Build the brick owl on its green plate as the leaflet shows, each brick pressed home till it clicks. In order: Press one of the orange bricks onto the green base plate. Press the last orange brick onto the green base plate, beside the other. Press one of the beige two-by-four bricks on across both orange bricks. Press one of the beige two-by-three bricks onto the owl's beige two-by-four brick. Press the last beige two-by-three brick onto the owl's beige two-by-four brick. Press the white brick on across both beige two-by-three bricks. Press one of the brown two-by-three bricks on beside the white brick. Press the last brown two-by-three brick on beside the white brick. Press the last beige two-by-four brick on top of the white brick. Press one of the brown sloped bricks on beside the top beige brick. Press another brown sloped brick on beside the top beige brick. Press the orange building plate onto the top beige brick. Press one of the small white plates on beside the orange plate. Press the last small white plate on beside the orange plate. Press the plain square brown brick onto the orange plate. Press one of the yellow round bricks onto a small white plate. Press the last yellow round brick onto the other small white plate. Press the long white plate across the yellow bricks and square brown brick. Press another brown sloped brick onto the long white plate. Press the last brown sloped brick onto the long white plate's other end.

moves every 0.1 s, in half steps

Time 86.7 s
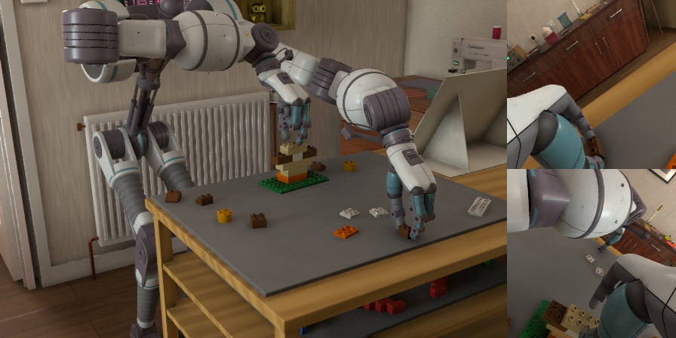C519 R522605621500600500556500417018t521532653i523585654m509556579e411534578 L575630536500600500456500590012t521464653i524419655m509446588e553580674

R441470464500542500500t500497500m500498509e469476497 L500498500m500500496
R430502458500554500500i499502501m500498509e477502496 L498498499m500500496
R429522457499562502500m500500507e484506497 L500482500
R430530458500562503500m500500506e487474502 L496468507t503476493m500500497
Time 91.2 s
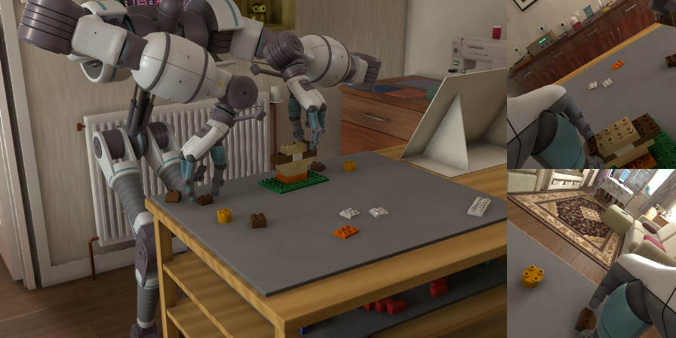C519 R467630588500600500417500444022t521528654i522588655m508554593e392527576 L531609627501600497439503579012t521464653i523419654m509444579e584585739

hold
L500504500
R500500500
hold
Rt501503500i501497500 Lt502482495i503518495
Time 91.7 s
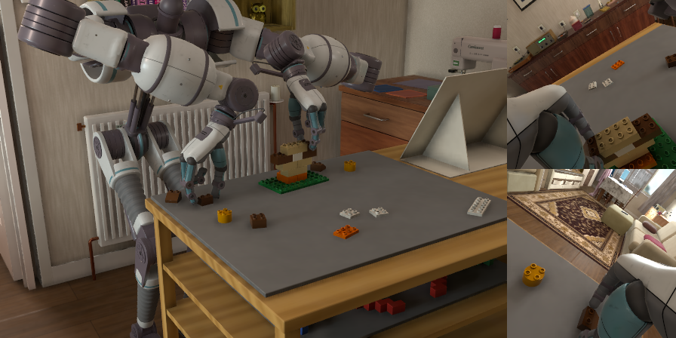C519 R467631588500600500417500444022t521528654i522588655m508554593e392528576 L531609627501600498439502579012t521465653i523419654m509444579e584585739

R501502498t501507500i501494500 L500502500t501494499i501506499
R498504499i501494500 L500500500t500501500i500499500
Rt500506500i500494500
R500502500t500501499i500498499 L500500500t500501500
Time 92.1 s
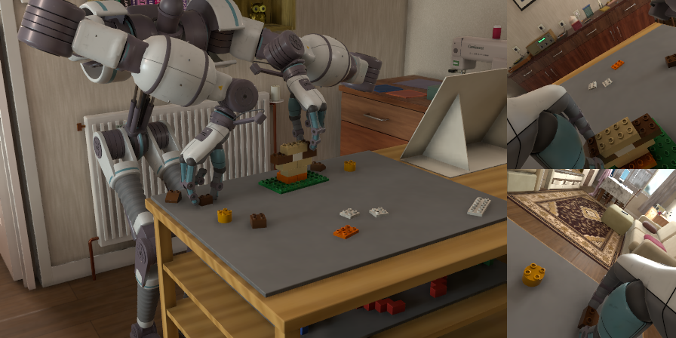C519 R466631587500600500417500444014t522534654i523583655m508554593e392528576 L531609627501600498439502579016t521467653i523417655m509444579e584585739

Rt500509497i501490497m500500498 L500496500i500499500
R500496500t502519494i503481494m500499496 L500488500t500503500i499498500
R502482501t502526492i504475492e500484503 L501476498t500507500i499493500m500501504e504482493
R507466504500496500500m500500496e503474505 L503462497t501511500i499490500m500500507e505474491
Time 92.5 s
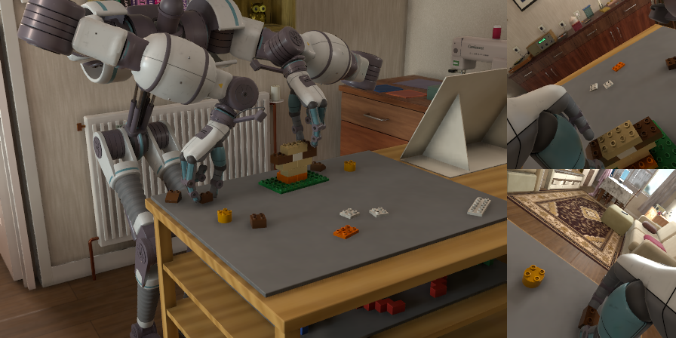C519 R467629588500600500417500444012t521535653i523581654m508553589e392527576 L531605627501600498439502579022t521471653i522413655m509445581e584583738

R528456516500480500500m500500496e516466509 L522442484500508500500t501508500i499493500m500500507
R549454529500460500500t503524493m500500496 L543432466500516500500m500500508
R559460536500444500500m500500496 L568452446502526501500t500501500i500499500m500500506
R562464535500434500500 L586482432502532501500m500501506
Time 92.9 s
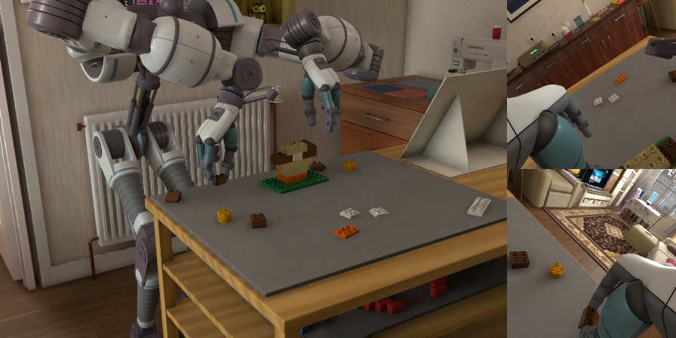C519 R477620594500600500439500421012t521535653i523581654m509554584e397520578 L541594619501600499451501587031t521477653i522407655m509445590e585577737

R562470535500430500500m500500496e518468513 L595504424500536500500m500500503e502496504
R562470535500430500500e514466512 L597512422499536502500e500498497
R561468534500430497500m500500497e504470511 L597514422499536502500m500500501e498500485
R561468534500430497500m500501498e495474509 L595514424497534500500e494502473
